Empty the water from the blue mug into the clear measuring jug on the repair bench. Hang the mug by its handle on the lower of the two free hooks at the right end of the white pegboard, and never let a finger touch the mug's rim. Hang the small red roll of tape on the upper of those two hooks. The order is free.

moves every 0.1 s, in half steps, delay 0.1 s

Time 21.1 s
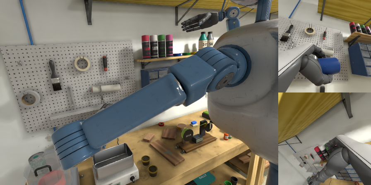C516 R599455535412535468461485591136t521485675i530648677m506649678r482650673l460647646e701545537 L449598499537518591540586467069t522482677i534391678m509392678r486439579l469441572e452558343

L562422545524506521500
L560422546525506519500
L559422548525504519500
L558422549524502521500
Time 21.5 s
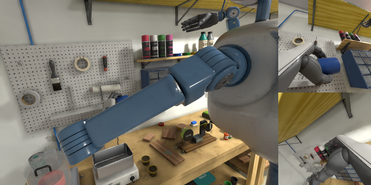C516 R599455536412535468461485591136t521485675i530648677m506649678r482650673l460647646e701545537 L462581509539507592524595482069t522482677i534391678m509392678r486439579l469441572e452561350

L555422550524502521500
L554428551524502521500e502516570
L550430550525502519500
L542436547524500518500
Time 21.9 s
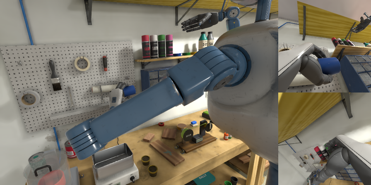C516 R599455536412535468461485591136t521485675i530648677m506649678r482650673l460647646e701545537 L474565520539498592508600499069t522482677i534391678m509392678r486439579l469441572e452565361

L536444545519498517500
L528452539518498516500
L523460530516498515500
L516470522513498513500
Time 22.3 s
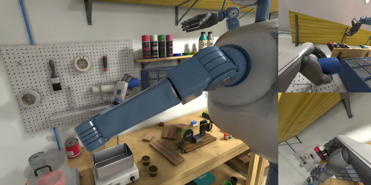C516 R599455536412535468461485591136t521485675i530648677m506649678r482650673l460647646e701545537 L481552531540489591494599515069t523482677i534391678m509392678r486439579l469441572e453567374

L511476519511500509500
L507482513508500506500
L507488508
L504492501502498501500
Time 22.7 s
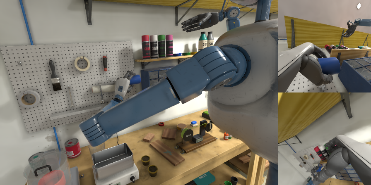C516 R599455536412535468461485591136t521485675i530648677m506649678r482650673l460647646e701545537 L484547536540484590487596523069t523482677i534391678m509392678r486439579l469441572e454568381

hold
hold
hold
hold
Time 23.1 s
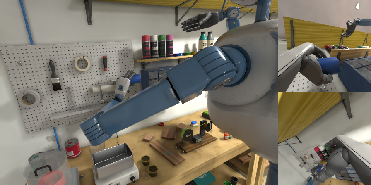C516 R599455536412534468461485591136t521485675i530648677m506649678r482650673l460647646e701545537 L484547536539484591486596523069t523482677i534391678m509392678r486439579l469441572e454568381

L501498498
L498502503
L493510510502502501500
L489516514
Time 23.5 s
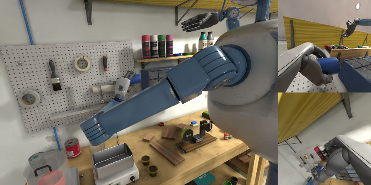C516 R599455536412535468461485591136t521485675i530648677m506649678r482650673l460647646e701545537 L484547537539484591486596523069t523482677i534391678m509392678r486439579l469441572e455568382

L489518517503502500500
L491514516503500500500
L493510512
L494508511
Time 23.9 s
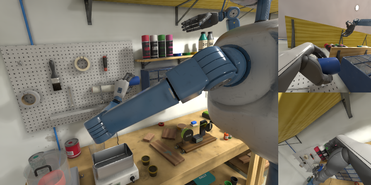C516 R599455536412535468461485591136t521485675i530648677m506649678r482650673l460647646e701545537 L481552540541482590486596525069t523482677i534391678m509392678r486439579l469441572e457570388

L496510509
L497512510e507500530
L496514509
L494512511
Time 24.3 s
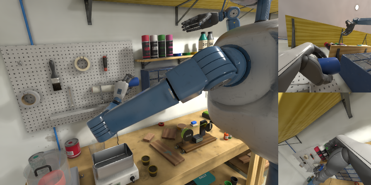C516 R599455536412535468461485591136t521485675i530648677m506649678r482650673l460647646e701545537 L480555543541482590486596525069t523482677i534391678m509392678r486439579l469441572e458570391

L496512509500498503500
L497510508504498508500
L495510506507496513500
L495508506509494517500
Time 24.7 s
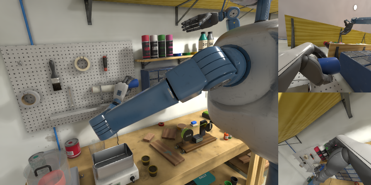C516 R599455536412535468461485591136t521485675i530648677m506649678r482650673l460647646e701545537 L479558546540482590483595526069t523482677i534391678m509392678r486439579l469441572e459571395

L494508508509494522500
L494506508510494523500
L494504508512494524500
L494502508512494524500
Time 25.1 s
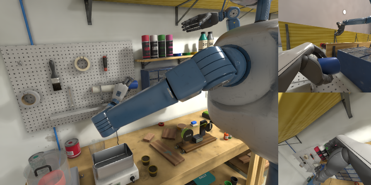C516 R599455536412535468461485591136t521485675i530648677m506649678r482650673l460647646e701545537 L477561548539482590468589532069t523482677i534391678m509392678r486439579l469441572e460570400

L494502508511494521500
L494502505510494520500
L495504504508496519500
L494506501506496515500t500472496i498514498
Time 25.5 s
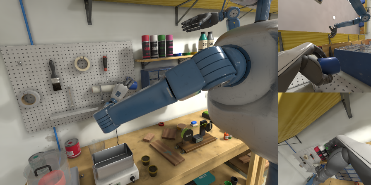C516 R599455536412535468461485591136t521485675i530648677m506649678r482650673l460647646e701545537 L475562550538480590452579538069t523482677i534391678m509392678r486439579l469441572e461568405

L496506499506496512500
L496504499504496508500
L497504498502498507500
hold
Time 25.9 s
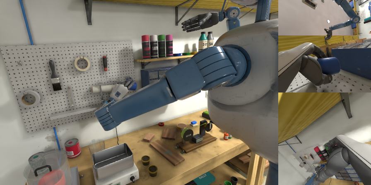C516 R599455536412534468462485591136t521485675i530648677m506649678r482650673l460647646e702545537 L475563552538479590443572540069t521481676i534391678m509391678r486439579l469441572e461567407

L496502495t504472496m500514496
hold
hold
L498502493500500500500t503479497i498511498m500511497
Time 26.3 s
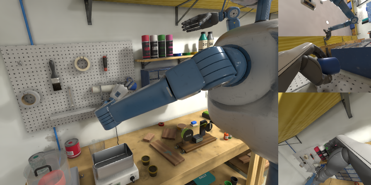C516 R599455536412534468461485591136t521485675i530648677m506649678r482650673l460647646e701545537 L475563552538479590442570541069t521481676i534390678m509391678r486439579l469441572e461567408

Lt501493500i499504500m500504500
Lt499500500i500499500m500499500
Lt500501500
Li500499500
